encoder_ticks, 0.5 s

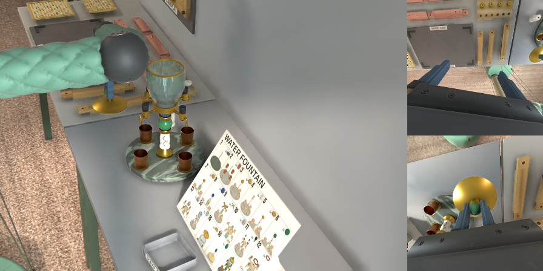R joints 102 7 -109 111 -85 70 83, 554 200 186, -1 0 -100, -31 95 0, 24. L joints -31 87 59 115 100 -116 25, 518 637 477, 0 0 -100, 0 -100 0, 110. Torso joints 722. Base. Camera 631 -1426 1185, 12 80 -58, 99 -11 5
3205,2127,809,3313,1079,2839,2995,24,1690,3040,2724,3354,3182,728,2331,110,722,0,0,2048

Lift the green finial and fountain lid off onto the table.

3132,2075,736,3291,979,2780,3179,0,1690,3041,2724,3355,3183,728,2332,110,722,0,0,2048
